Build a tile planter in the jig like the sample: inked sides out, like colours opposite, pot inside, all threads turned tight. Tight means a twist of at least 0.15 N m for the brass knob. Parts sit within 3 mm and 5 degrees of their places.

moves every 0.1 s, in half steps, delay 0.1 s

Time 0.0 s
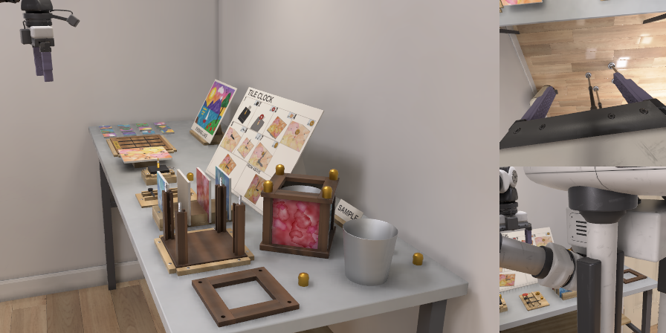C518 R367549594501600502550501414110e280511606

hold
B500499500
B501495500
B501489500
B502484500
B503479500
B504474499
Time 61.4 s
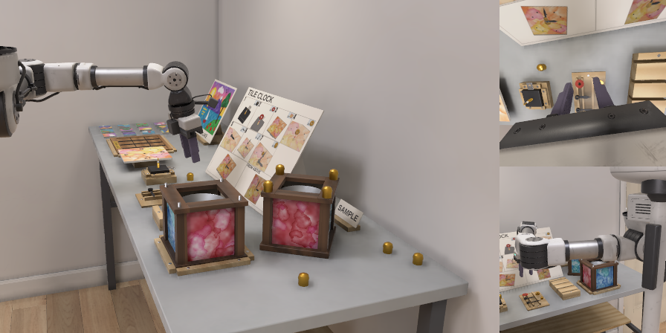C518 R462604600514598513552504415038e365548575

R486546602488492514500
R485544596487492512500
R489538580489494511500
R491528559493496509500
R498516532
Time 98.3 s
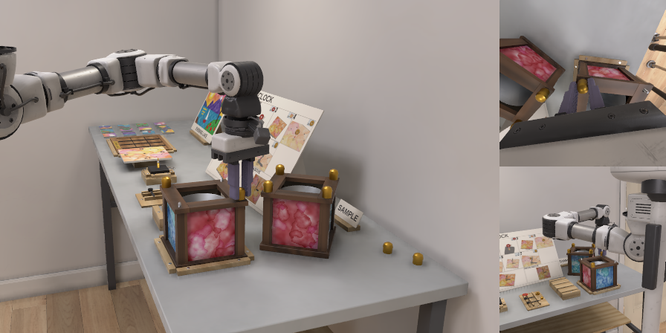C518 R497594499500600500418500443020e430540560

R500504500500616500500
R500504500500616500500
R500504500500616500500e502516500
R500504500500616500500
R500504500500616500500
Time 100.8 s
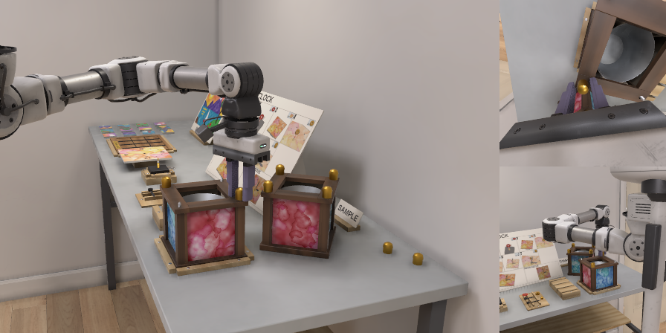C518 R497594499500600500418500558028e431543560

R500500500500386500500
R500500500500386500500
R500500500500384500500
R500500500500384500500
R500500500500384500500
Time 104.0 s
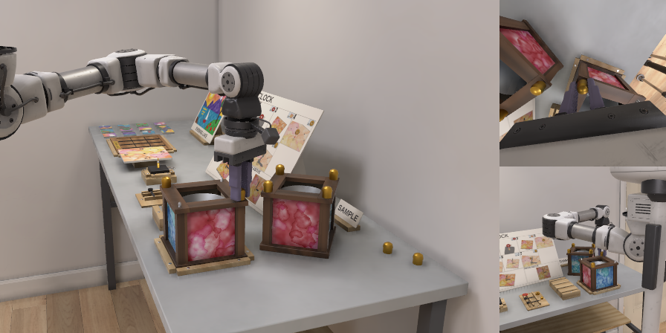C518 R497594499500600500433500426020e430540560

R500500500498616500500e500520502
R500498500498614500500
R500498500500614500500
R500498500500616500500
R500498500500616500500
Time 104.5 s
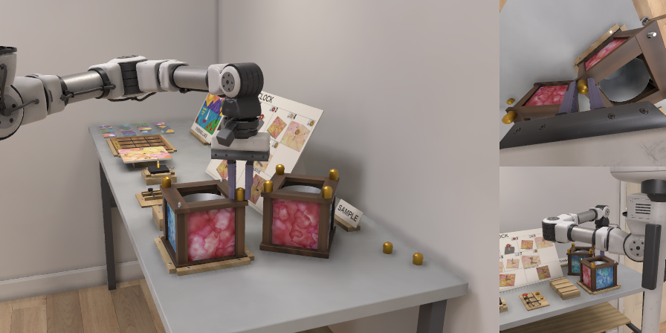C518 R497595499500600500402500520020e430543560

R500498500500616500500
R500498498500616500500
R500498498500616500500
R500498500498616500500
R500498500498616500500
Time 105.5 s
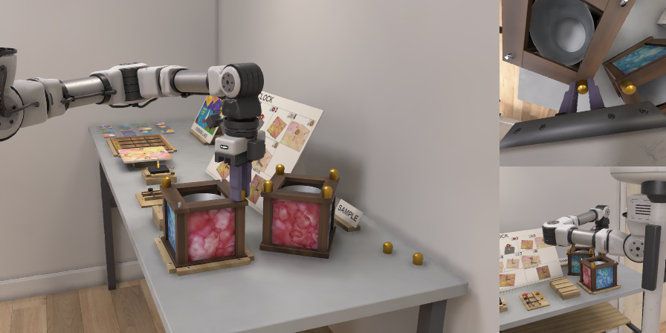C518 R497595499500600500557500582020e431547560

R500500500500500500500
hold
hold
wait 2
R500500500500454500500
R500500500500408500500
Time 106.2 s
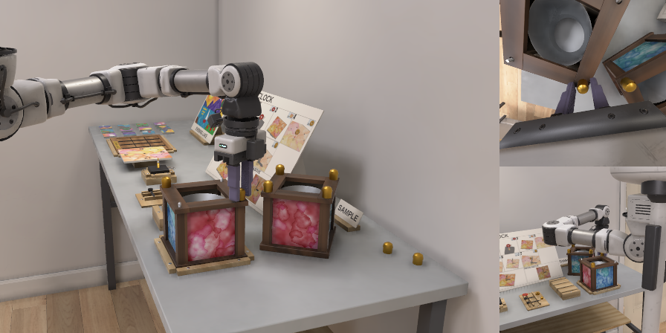C518 R497594499500600500556500583029e431547560

R500500500500386500500
R500500500500384500500
R500500500500384500500e500498500
R500500500500384502500
R500502500500384502500
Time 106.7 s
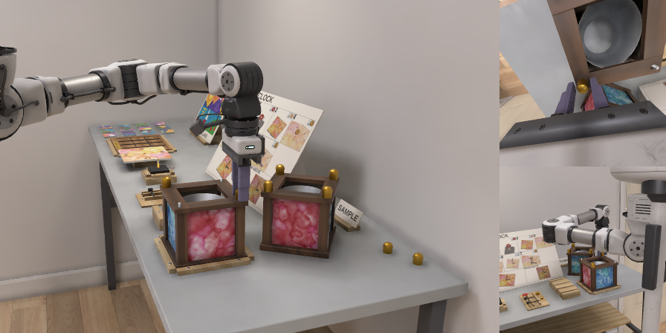C518 R497594499500600500458501591029e431545561

R500502500500384500500
R500500500500384500500
R500498500500386500500
R500500500500386500500
R500500500500384500500e502496498
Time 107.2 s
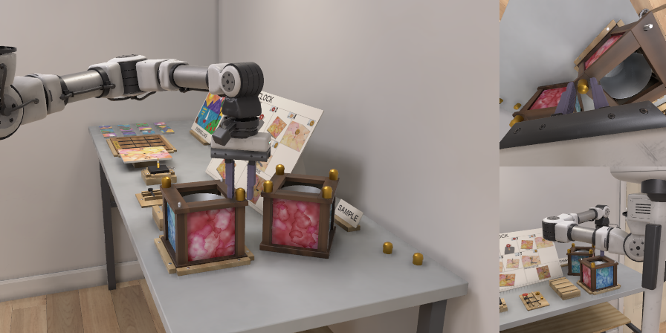C518 R497594499500600500400500510029e430542560

R500500500500384500500
R500500500500384500500
R500500500500384500500
R500500500500384500500
R500500500500386502500
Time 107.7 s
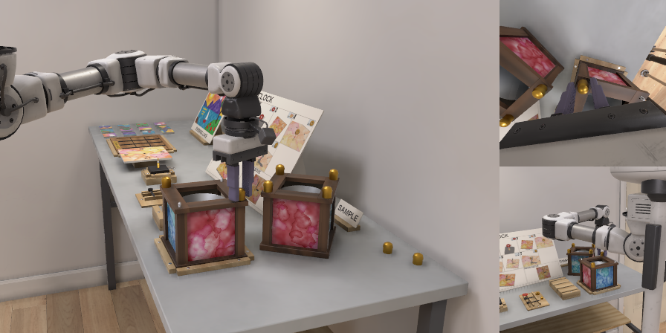C518 R497594499501600500442500418029e430540560

R500500500500386502500e502492498
R500500500502384500500
R500500500502384500500
R500500500500384500500
R500500500500392500500
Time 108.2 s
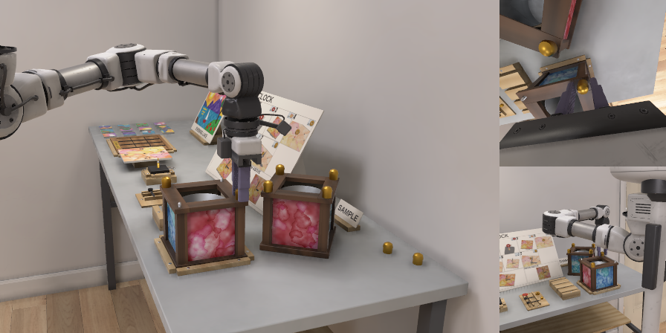C518 R497594499500600500541500409029e430536560

R500500500500430500500
hold
R500500500500496500500
R500500500500500500471
hold
hold
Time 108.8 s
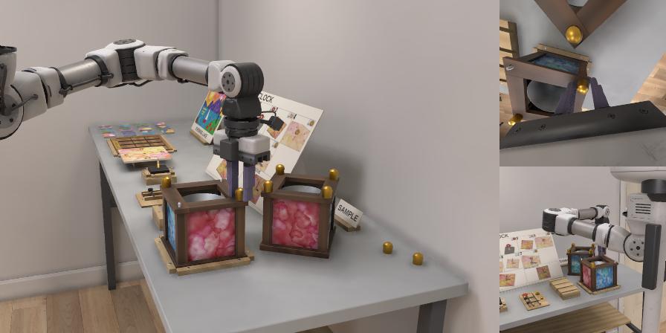C518 R497594499500600500575500434029e430534560

hold
hold
hold
R500500500500508500500
R500500500500548500500
R500500500500590500500e502520502
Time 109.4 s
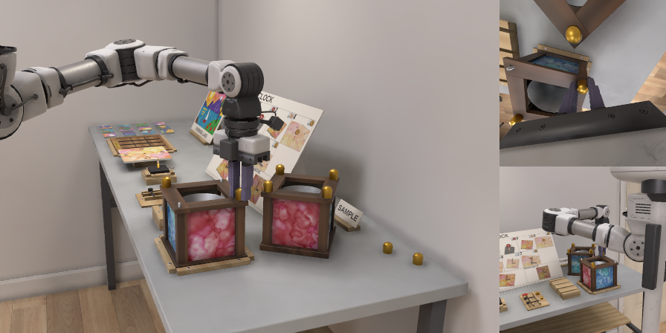C518 R497594499500600500573500432020e430534560

R500500500500610500500
R500500500500614500500
R500500500498616500500
R500500500498616500500
R500500500498616500500
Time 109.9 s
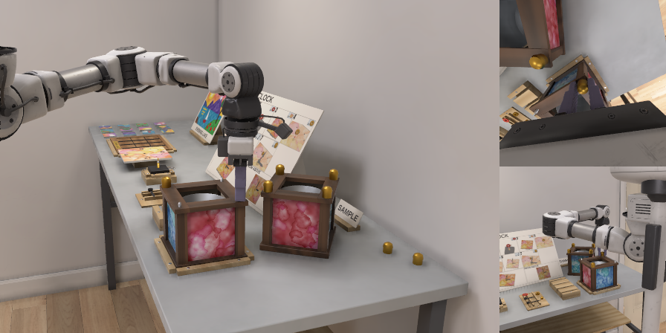C518 R497594499500600500489500401020e430538560

R500498500498616500500
R500498500498616500500
R500498500498614500500
R500498500498614500500
R500498500500616500500
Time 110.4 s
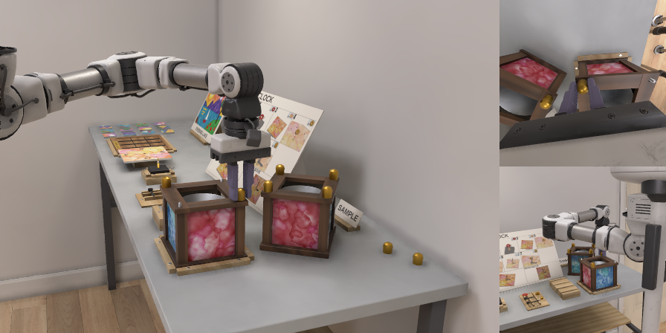C518 R497595499500600500409500459020e430541560

R500498500500616500500
R500498500500616500500e502514500
R500498500500616500500
R500498500500616500500
R500498500500616500500
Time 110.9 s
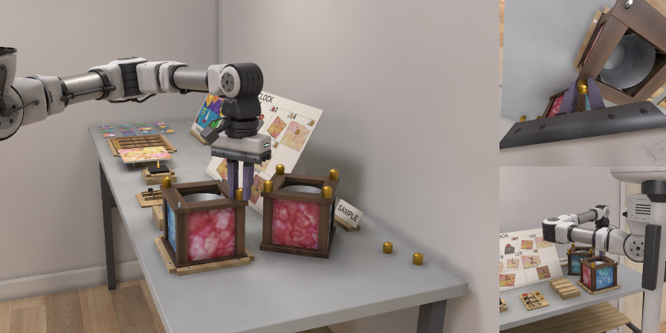C518 R497595499500600500419500559020e431544560

R500498500500616500500
R500498500500616500500
R500498500500616500500
R500498500500616500500
R500498500500608500510
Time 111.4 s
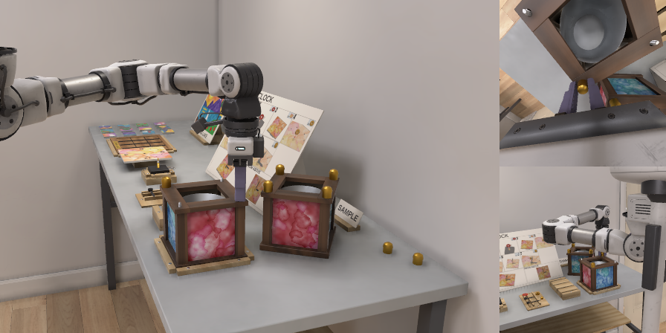C518 R497595499500600500511500599020e431545560

R500498500500568500508e504510502
R500498498500526500500
hold
R500500500500492500500
R500500502500454500500
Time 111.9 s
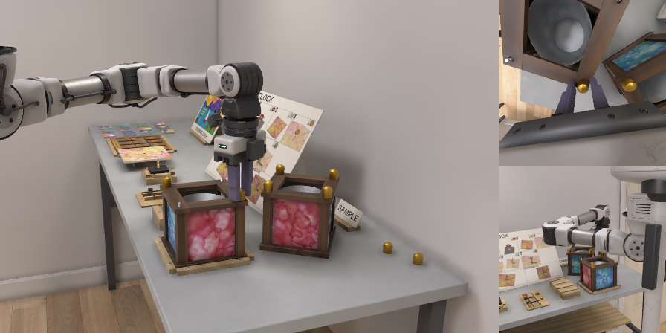C518 R497594499501600500558500581028e431547560

R500500502500412500500
R500500500500388500500
R500500500500384500500
R500500500500384500500
R500500500500384500500e500500500
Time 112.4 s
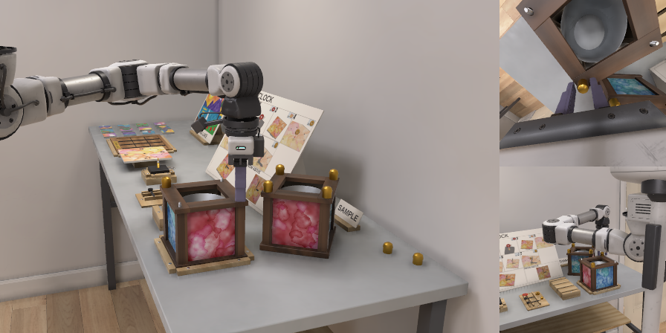C518 R497594499501600500488500599028e431545560

R500500500498384500500
R500500500498386500500
R500500500500386500500
R500500500500384500500
R500500500500384500500
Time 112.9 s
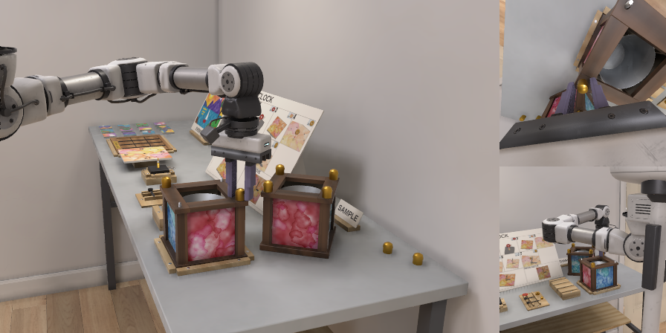C518 R497594499500600500408500540028e430544560

R498500500500384502500
R500500500500384502500e500494500
R500500500500384500500
R500500500500384500500
R500500500500384500500
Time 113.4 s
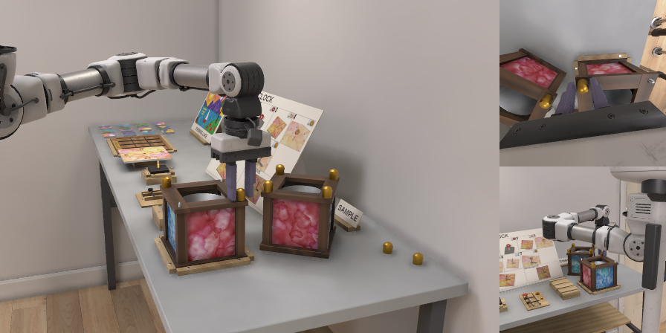C518 R497594499500600500420500440028e430541560

R500500500502386500500
R500500500502386500500e498490500
R500500500500384500500
R500500500500384500500
R500500500500384500500
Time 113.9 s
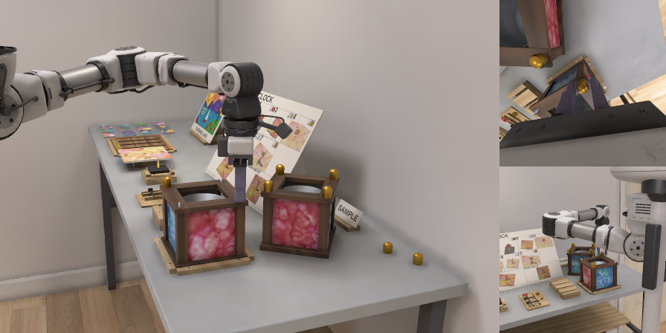C518 R497594499500600500511500401028e430538560

R500500498500392500500
R500500500500430500500
hold
hold
R500500500500500500472
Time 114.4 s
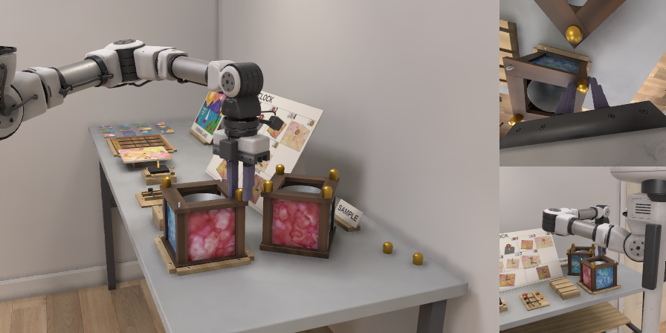C518 R497594499500600500575500434028e429534560

hold
hold
hold
hold
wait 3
R500500500500548500500e504514500
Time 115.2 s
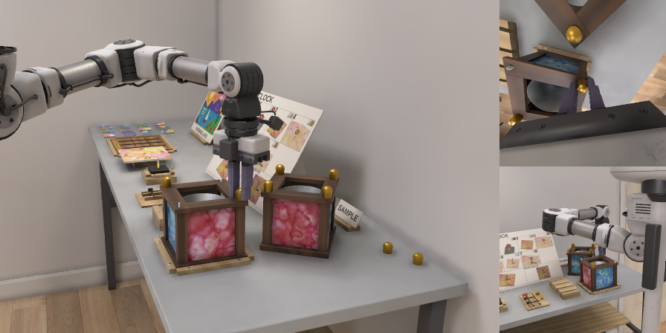C518 R497594499500600500575500434020e429534560

R500500500500594500500
R500500500500614500500
R500500500500614500500
R500500500500616500500
R500500500500616500500
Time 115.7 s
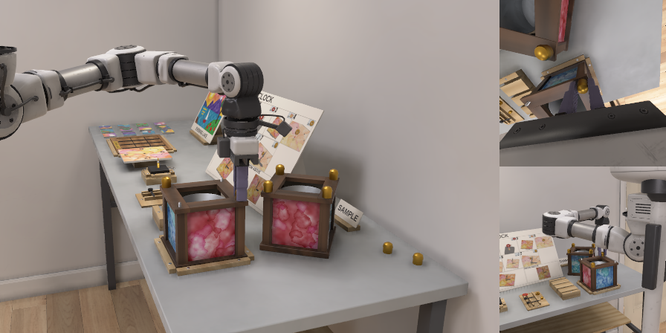C518 R497594499500600500511500401020e430538560

R500500500500616500500
R500500500500616500500
R500500500498616500500e500520502
R500498500498616500500
R500498500500616500500
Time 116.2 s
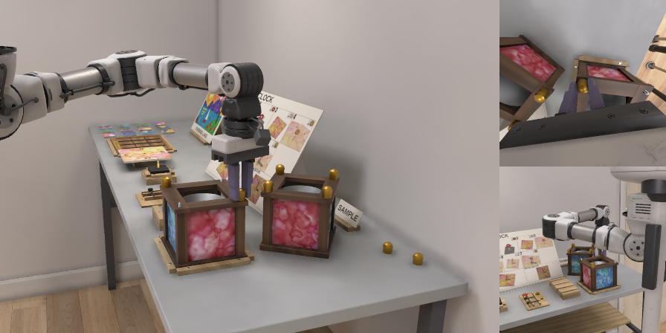C518 R497595499500600500419500441020e430541560

R500498498500616500500
R500498498500614500500
R500498498500614500500
R500498500500616500500
R500498500500616500500
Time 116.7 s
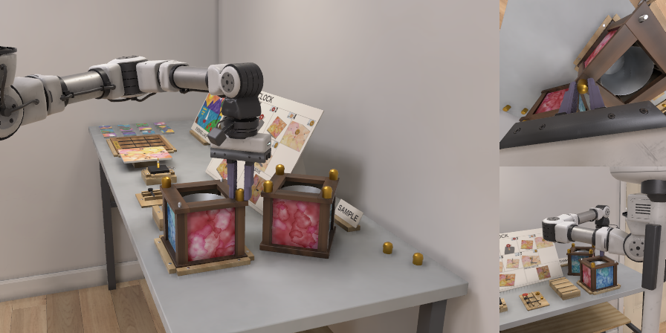C518 R497595499500600500408500540020e430543560

R500498500500616500500
R500498500498616500500e504514498
R500498500498616500500
R500498500500616500500
R500498500500616500500
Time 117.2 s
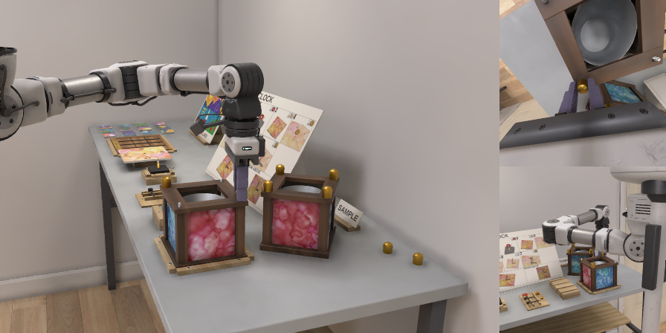C518 R497595499500600500489500599020e431546560

R500498500500610500510
R500498500500572500508
hold
hold
hold
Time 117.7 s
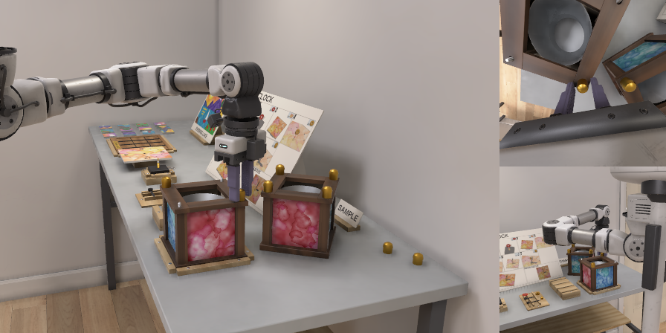C518 R497594499500600500558500581030e431546560

hold
hold
hold
R500474500
R500448500
R500440500
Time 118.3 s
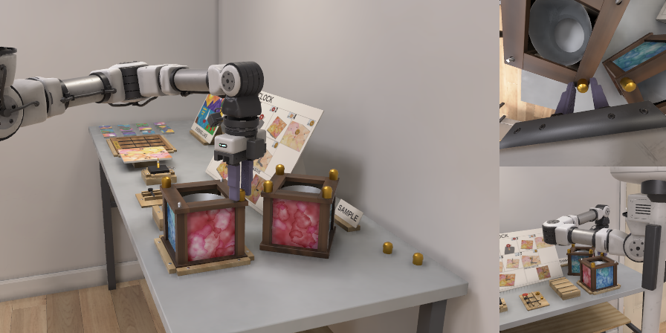C518 R497593499500600500558500581028e431545560

R500454500
R500476500
R500492500
hold
hold
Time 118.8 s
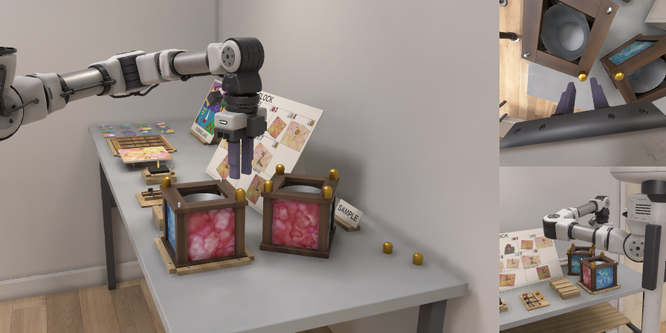C518 R497583499500600500558500581028e431540560

hold
B500498500
B500494500
B500489500
B499484500
B499479500
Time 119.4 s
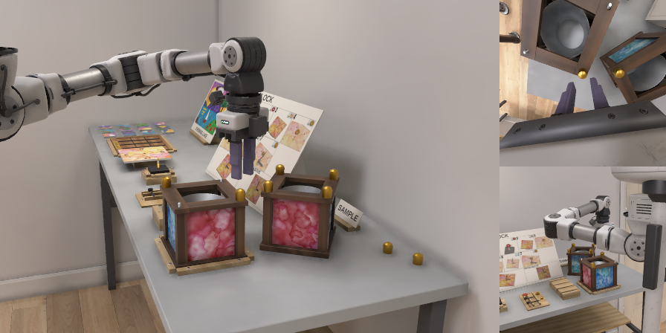C518 R498583498500600500558500581028e433540558

B499475500
B499471500
B499467500
B499464500
B499462500
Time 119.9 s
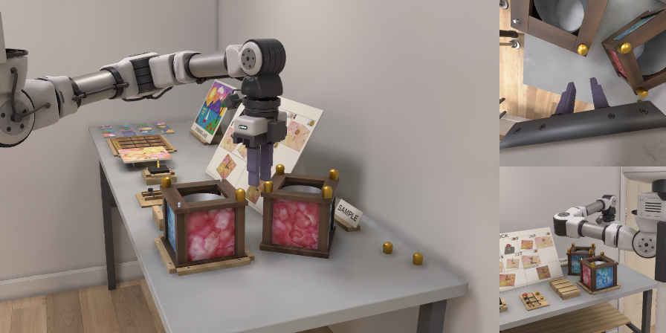C518 R507583488500600500558500581028e442540548

B498460500
B498458500
B498456500
B499455500
B499455500
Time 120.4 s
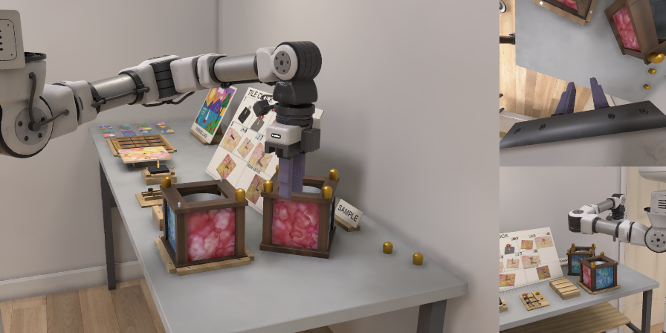C518 R521583471500600500558500581028e456540531

B499455500
B498456500
B498457500
B498459500
B499462500
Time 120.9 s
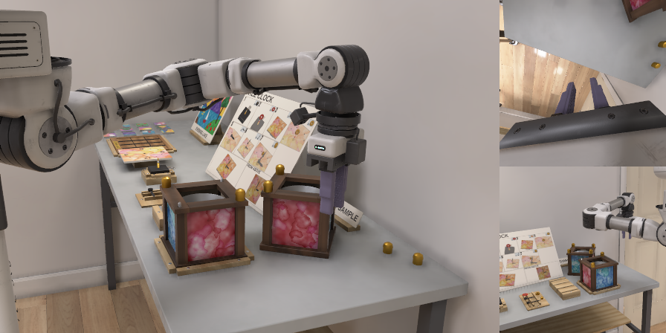C518 R537583454500600500558500581028e472540514

B499465500
B499467500
B499470500
B499474500
B499479500
